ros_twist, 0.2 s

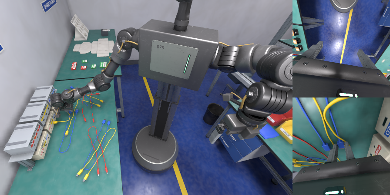R 307 -699 22, -28 -17 -95, 52 -85 0, 22. L 402 292 452, 0 0 -100, -48 88 0, 110. Camera 735 75 883, -67 -21 -71, -35 93 5

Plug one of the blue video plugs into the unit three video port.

right_twist: {linear: {x: 0.000, y: 0.000, z: -0.005}, angular: {x: 0.00, y: 0.00, z: 0.00}}
right_gripper: {position: 0.022}
left_twist: {linear: {x: 0.000, y: 0.000, z: 0.000}, angular: {x: 0.00, y: 0.00, z: 0.00}}
left_gripper: {position: 0.110}
